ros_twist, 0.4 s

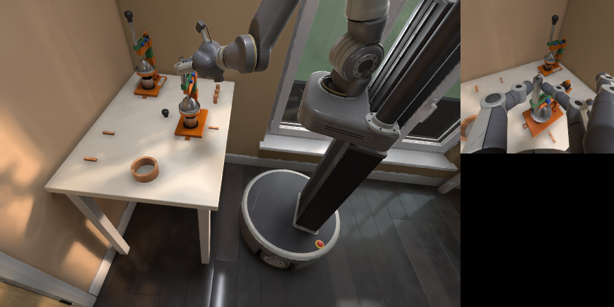R 568 153 1082, 86 -29 -42, -29 -96 5, 15, tips 0 -20 176, 30 114 166, 0 18 177, -30 114 166. Base. Camera 202 767 1426, 19 -65 -74, -93 -35 8

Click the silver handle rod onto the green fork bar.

twist: {linear: {x: -0.001, y: -0.002, z: -0.014}, angular: {x: 0.00, y: 0.00, z: 0.00}}
gripper: {position: 0.012}
thumb: {thumb_x: 0.000, thumb_y: 0.000, thumb_z: 0.000}
index: {index_x: 0.000, index_y: 0.003, index_z: -0.001}
middle: {middle_x: 0.000, middle_y: 0.000, middle_z: 0.000}
ring: {ring_x: 0.000, ring_y: 0.006, ring_z: -0.004}
cmd_vel: {linear: {x: 0.000, y: 0.000}, angular: {z: 0.000}}
